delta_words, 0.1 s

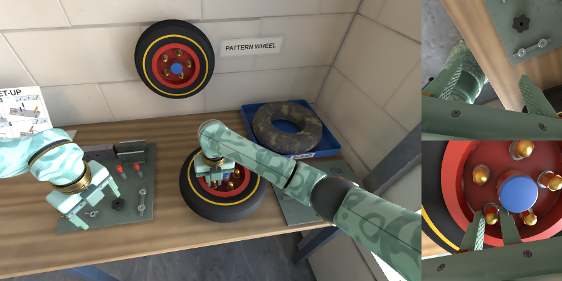R 10 572 351, 1 100 0, 99 -1 15, 24. L -276 486 224, 0 100 0, 51 0 86, 87. Base. Head -9 47. Camera 673, 0 73 68, 100 0 0

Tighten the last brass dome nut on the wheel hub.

R near 1 ccw 30 L right 0 B500500500 E499500
